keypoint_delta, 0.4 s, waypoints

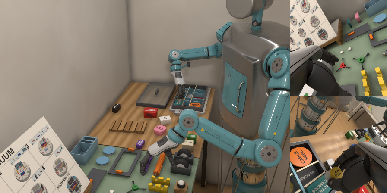R 170 800 1685, 0 100 -1, 10 -1 -99, 22, tips 15 27 124, 24 64 125, 6 63 125. L 26 762 992, 0 100 0, 98 0 21, 96, tips 15 12 123, 21 -106 124, 4 -106 125. Base. Camera 1668, -1 43 90, 100 3 0

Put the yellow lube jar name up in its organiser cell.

R544505551511499487488500518t501510498i499495498m500496499 L500501500501499500501499500 B500500500
